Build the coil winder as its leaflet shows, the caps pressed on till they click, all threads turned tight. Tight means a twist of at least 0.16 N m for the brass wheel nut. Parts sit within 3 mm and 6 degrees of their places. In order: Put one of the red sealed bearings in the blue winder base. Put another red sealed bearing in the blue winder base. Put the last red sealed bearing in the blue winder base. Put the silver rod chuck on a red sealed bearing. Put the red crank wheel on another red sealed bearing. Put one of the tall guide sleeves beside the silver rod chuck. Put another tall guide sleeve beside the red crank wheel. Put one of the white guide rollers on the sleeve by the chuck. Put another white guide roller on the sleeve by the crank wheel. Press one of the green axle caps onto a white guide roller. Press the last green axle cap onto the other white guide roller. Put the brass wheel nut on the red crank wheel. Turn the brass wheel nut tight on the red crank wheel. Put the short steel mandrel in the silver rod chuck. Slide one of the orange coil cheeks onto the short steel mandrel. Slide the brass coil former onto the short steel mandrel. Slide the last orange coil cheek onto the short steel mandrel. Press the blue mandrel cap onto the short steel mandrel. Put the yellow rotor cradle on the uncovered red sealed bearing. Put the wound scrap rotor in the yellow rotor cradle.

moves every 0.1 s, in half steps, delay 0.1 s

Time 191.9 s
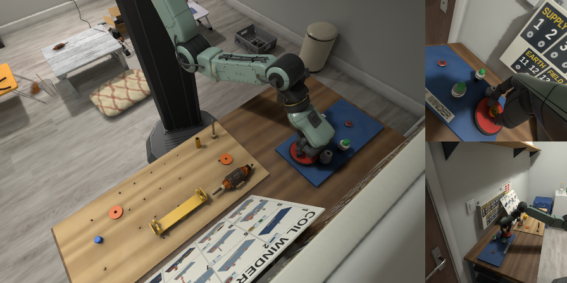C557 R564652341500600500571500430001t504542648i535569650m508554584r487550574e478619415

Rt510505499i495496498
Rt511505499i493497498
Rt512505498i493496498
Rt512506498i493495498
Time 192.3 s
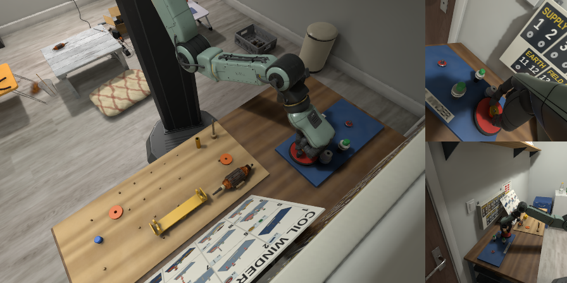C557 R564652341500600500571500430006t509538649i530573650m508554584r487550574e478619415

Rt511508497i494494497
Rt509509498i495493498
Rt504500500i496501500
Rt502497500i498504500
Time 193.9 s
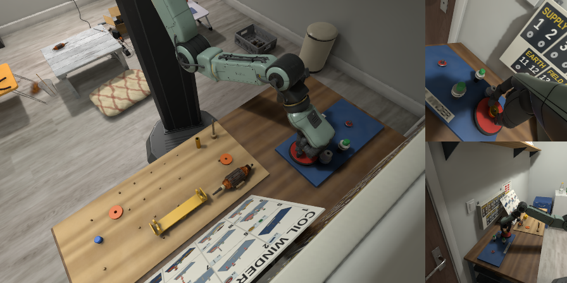C557 R564652341500600500571500430001t504542648i535570650m508554584r487550574e478619415

Rt511504498i494496497
Rt512505498i493496497
Rt512506498i493495497
Rt511507498i493494498
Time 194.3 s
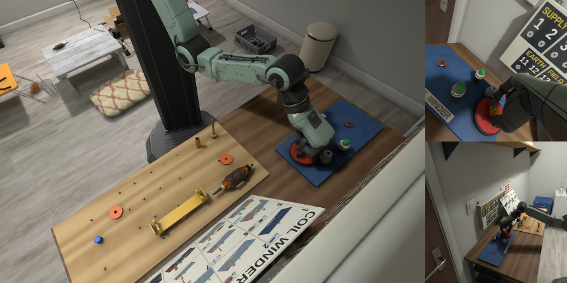C557 R564652341500600500571500430008t510537648i529574650m508554584r487550574e478619415

Rt510508498i495493498
Rt508509498
Rt503498500i498502500
Rt502496500i499505500
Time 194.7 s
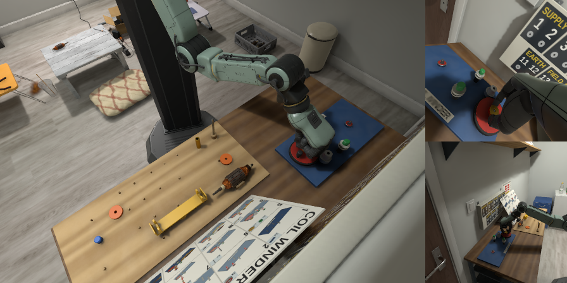C557 R564652341500600500571500430011t518535649i521577650m508554584r487550574e478619415

Rt500496500i501505500
R500500500t493499500i507502500
Rt486503500i513497500
Rt484508500i515492500
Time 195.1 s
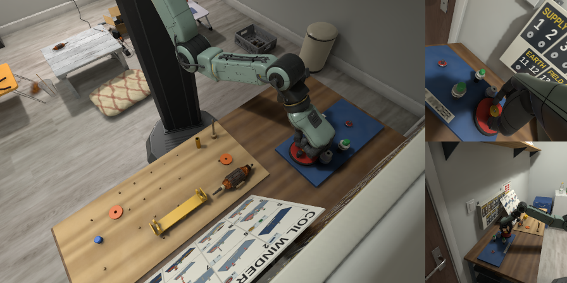C557 R564652341500600500571500430016t514532649i526581650m508554584r487550574e479619415

Rt489509499i511491499
Rt497509499i503492499
Rt504509499i496491498
Rt508509499i494491498
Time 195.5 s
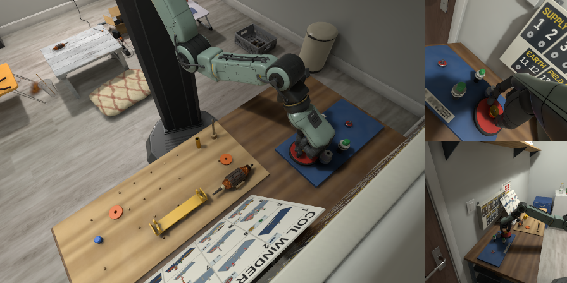C557 R564652341500600500571500430002t502541648i538571649m508554584r487550574e479619415

Rt509506500i496495499
Ri496496499
Rt509505500i496496499
Rt510505499i495496498
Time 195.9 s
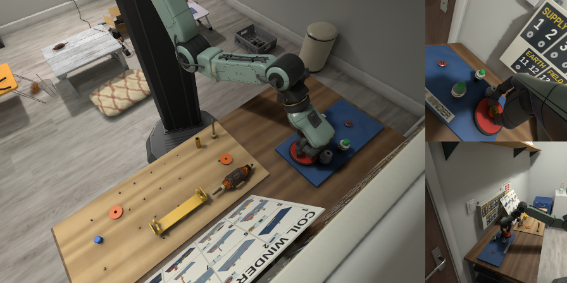C557 R564652341500600500571500430002t504541649i534570650m508554584r487550574e478619415

Rt511505498i493496497
Rt512505498i493496498
Rt512507498i493495498
Rt511508498i494494498
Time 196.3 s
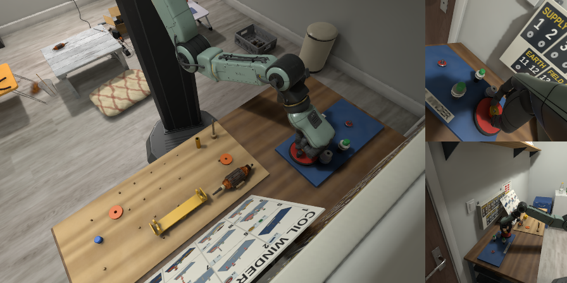C557 R564652341500600500571500430008t512536649i527575650m508554584r487550574e478619415

Rt509509498
Rt504500500i497501500
Rt502497499i499504500
Rt501496499i500505500
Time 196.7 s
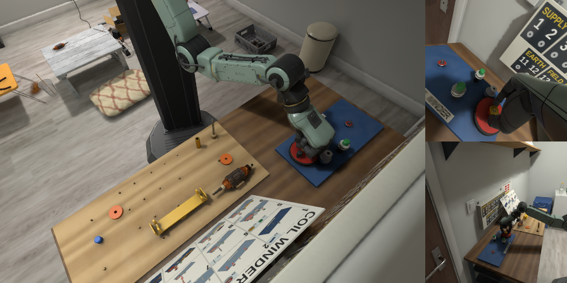C557 R564652341500600500571500430012t518534649i521578650m508554584r487550574e478619415

Rt496497500i504503500
Rt489501500i511499500
Rt484506500i515494500
Rt486509500i514492500
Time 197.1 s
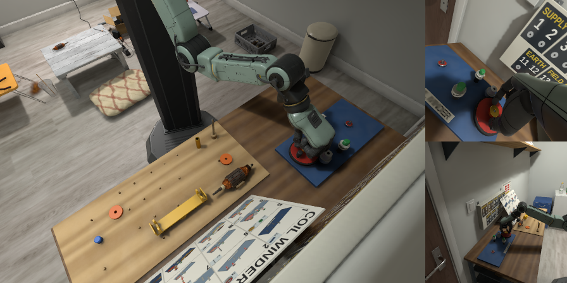C557 R564652341500600500571500430016t514531649i526581650m508554584r487550574e478619415

Rt493509500i506492500
Rt502509500i499491499
Rt507510499i494490498
Rt509507500
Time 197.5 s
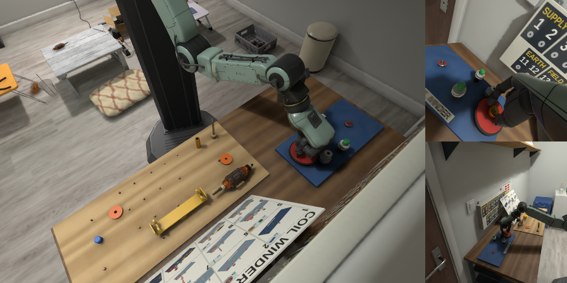C557 R564652341500600500571500430000t502542649i537569650m508554584r487550574e479619415

Rt508505499i496496498
Rt509505499i496496498
Rt510504499i495496498
R500500500t511504499i494496498
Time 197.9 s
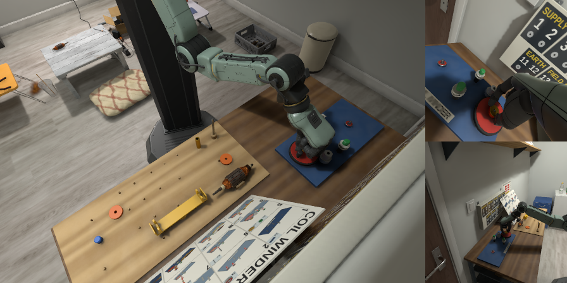C557 R564652341500600500571500430002t505541648i534571650m508554584r487550574e478619415

Rt512505498i493496497
Rt512506498i493495498
Rt511507498i494494498
Rt510508498i495493498
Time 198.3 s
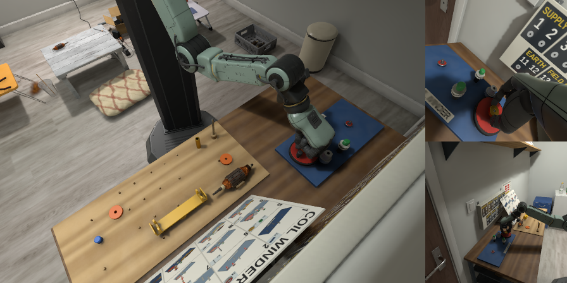C557 R564652341500600500571500430009t514536649i526576650m508554584r487550574e478619415

Rt505500500i496501500
Rt503498500i498503500
Rt501496499i499505499
Rt498497499i502503499
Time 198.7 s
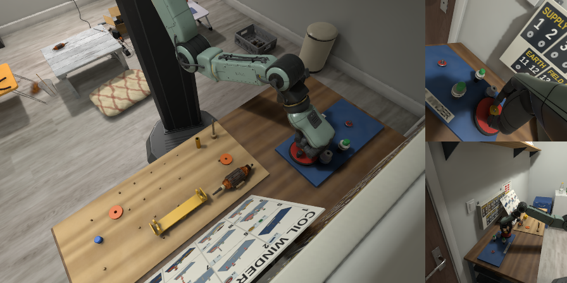C557 R564652341500600500571500430013t519534649i521579650m508554584r487550574e478619415

Rt491499500i508501500
Rt485504500i514496500
Rt484508500i515492500
Rt490509500i509492500
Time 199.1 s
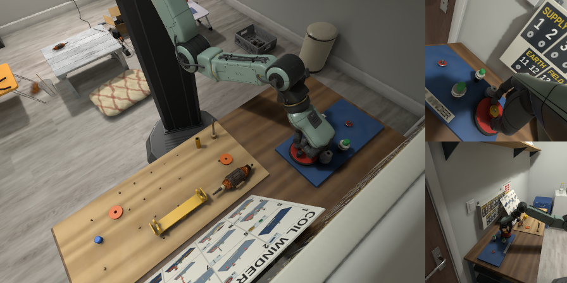C557 R564652341500600500571500430013t507534648i532579650m508554584r487550574e478619415

Rt499509500i502492500
Rt506510499i496491498
Rt508510499i494491498
Rt509506500i496495499
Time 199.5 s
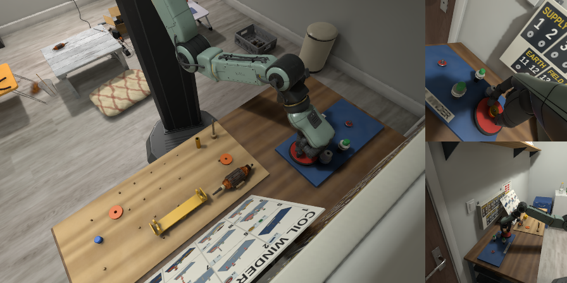C557 R564652341500600500571500430000t503543648i536569649m508554584r487550574e478619415

Rt509504500i496495499
Rt510504499i496496498
Rt510504498i494496497
Rt511505498i493496497
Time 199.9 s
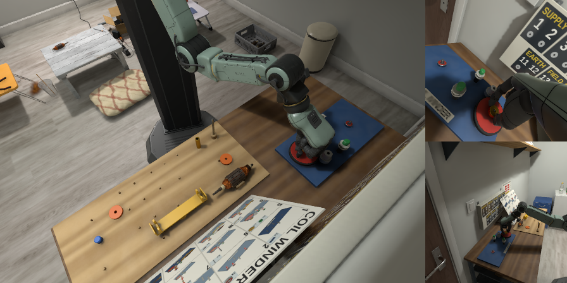C557 R564652341500600500571500430003t506540649i533571650m508554584r487550574e478619415

Rt512506498i493496497
Rt512507498i494495498
Rt511508498i495493498
Ri496492498
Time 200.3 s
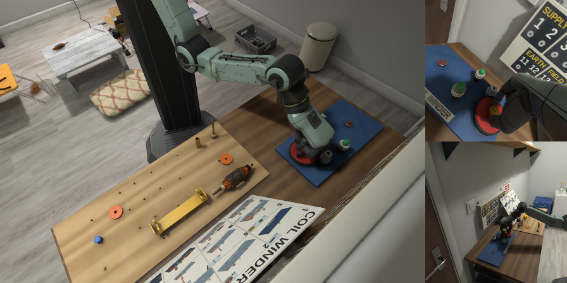C557 R564652341500600500571500430010t515536648i524576650m508554584r487550574e478619415

Rt503499500i497501500
Rt501496500i499504500
Rt500496500i501505500
R500500500t495498500i506502500
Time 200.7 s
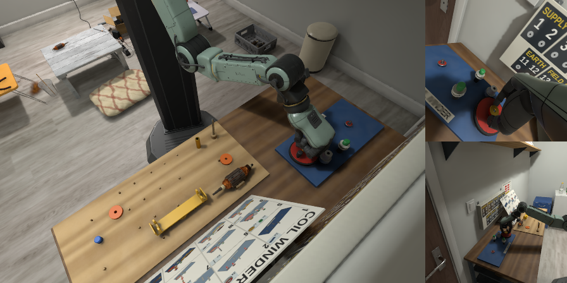C557 R564652341500600500571500430014t519533649i521579650m508554584r487550574e478619415

Rt488502500i512498500
Rt484507500i515493500
Rt486509500i512492500
Rt495509499i504492499
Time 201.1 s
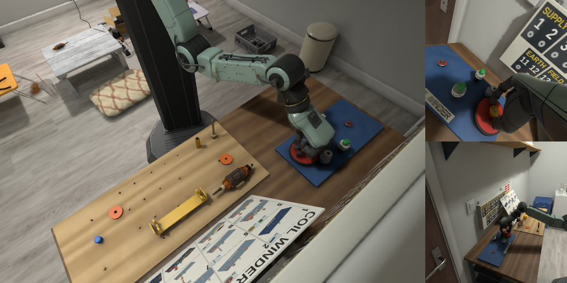C557 R564652341500600500571500430010t504536649i536576650m508554584r487550574e478619415

Rt504510499i498491499
Rt508510499i494490498
Rt509506500i496494499
Ri496496498
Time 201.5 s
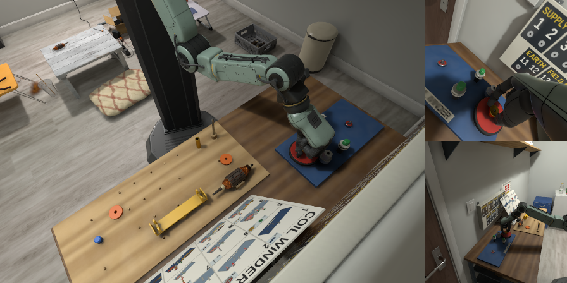C557 R564652341500600500571500430000t503543648i536569650m508554584r487550574e478619415

Rt509504499i496496498
Rt510504499i495496498
Rt511504498i494496498
Rt512505498i493496497
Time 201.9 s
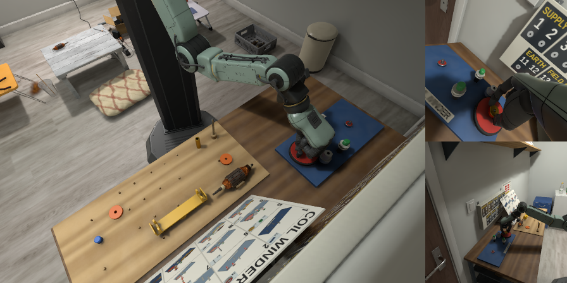C557 R564652341500600500571500430004t507540649i532572650m508554584r487550574e478619415

Rt512506498i493495498
Rt511507498i493494498
Rt510509498
Rt505500500i497501500
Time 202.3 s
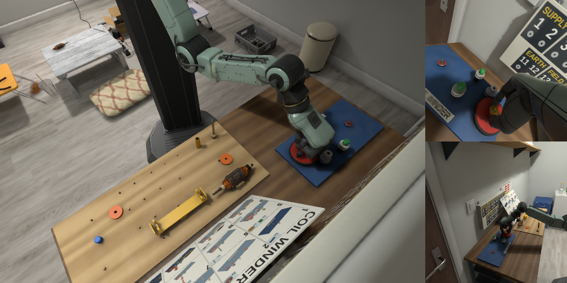C557 R564652341500600500571500430010t516535649i523576650m508554584r487550574e478619415

Rt503497500i499504500
Rt501496500i499505500
Rt497497499i503503499
Rt490500500i509500500
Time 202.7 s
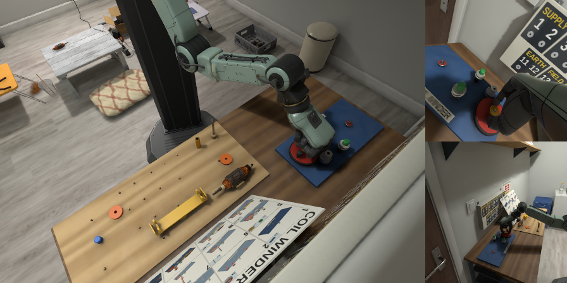C557 R564652341500600500571500430016t519532649i521581650m508554584r487550574e478619415

Rt485505500i515495500
Rt485509500i514492500
Rt492509499i508492499
Rt500509499i500492499
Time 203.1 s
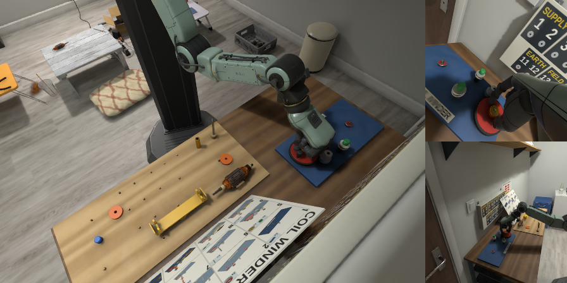C557 R564652341500600500571500430008t502537649i538575650m508554584r487550574e478619415

Rt506510499i495491498
Rt508509499i495491498
Rt508506500i496495499
Rt509505500i496496499
